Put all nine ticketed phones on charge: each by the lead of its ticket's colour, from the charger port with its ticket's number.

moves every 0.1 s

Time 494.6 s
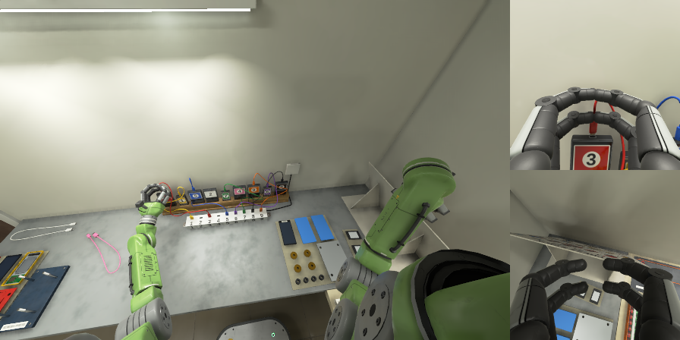C543 R634618334559577526541500409020t518482631i518518631m482518631r482482631e570631280 L388649379493478597600495506000t518504631i518496631m482492630r482506630e434641257

L500500499
L499498498
L499496498
L500495498
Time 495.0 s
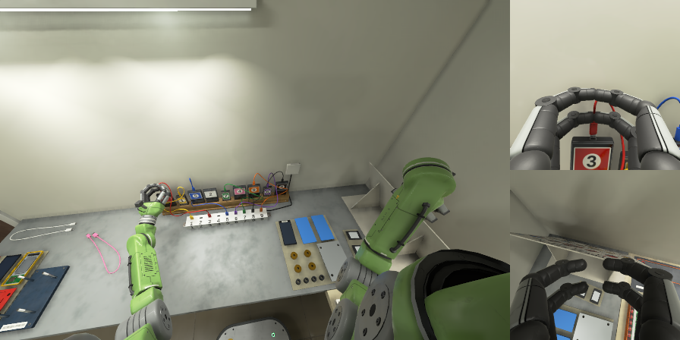C543 R634618334559577526541500409020t518482631i518518631m482518631r482482631e570631280 L388649379493479598600494506000t518504631i518496631m482492630r482506630e435641256

L500495498
L500496498
L500496499
hold
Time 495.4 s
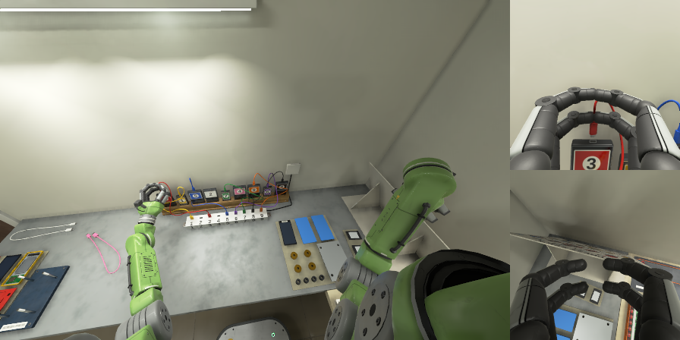C543 R634618334559577526541500409020t518482631i518518631m482518631r482482631e570631280 L388647379493479598600494506000t518504631i518496631m482492630r482506630e435641256

hold
L500499499
hold
hold
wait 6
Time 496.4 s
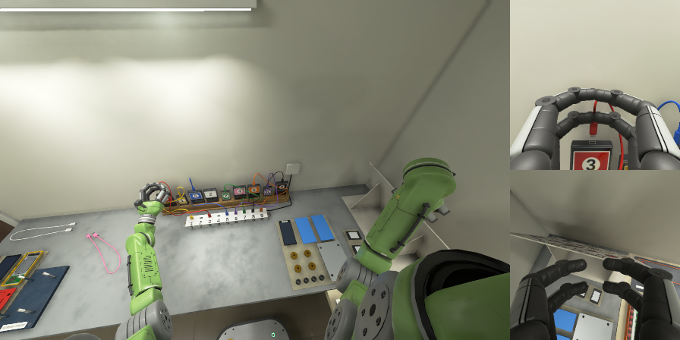C543 R634618334559577526541500409020t518482631i518518631m482518631r482482631e570631280 L388647379493479598600494506000t518504631i518496631m482493630r482506630e435641256

Lt501477479i500534465m500532470r500469469
Lt501479481i500532469m500529474r500471473
Lt501481484i500530474m500527478r500473477
Lt500482486i500528477m500524481r500476480
Lt500482485i500528476m500525480r500475479
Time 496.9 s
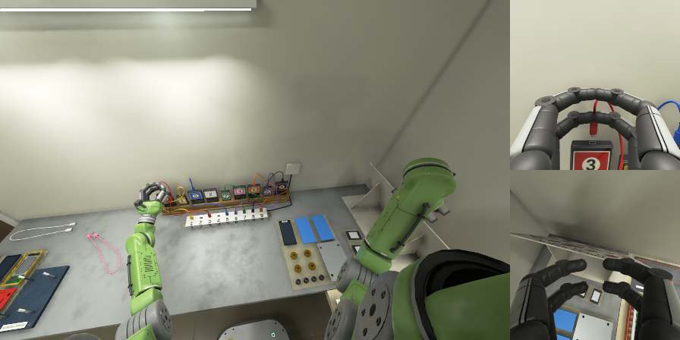C543 R634618334559577526541500409020t518482631i518518631m482518631r482482631e570631280 L388647379493479598600494506000t518505631i518496632m482493630r482506631e435641256

Lt500481485i500529475m500526479r500474478
Lt500481484i500529474m500526478r500474477
Lr500473477
Lt500480483i500530473m500527477r500473476
Li500531472m500528476r500472475
Lt500479482i500531471m500528475r500472474
Lm500529475r500471474
Li500532470m500529474r500471473
Lt500478481i500532469m500530473r500470472
Lt500478480i500533468m500530472r500470471
Li500533467
Lt500477479i500534466m500531471r500469470
Lm500531470r500469469
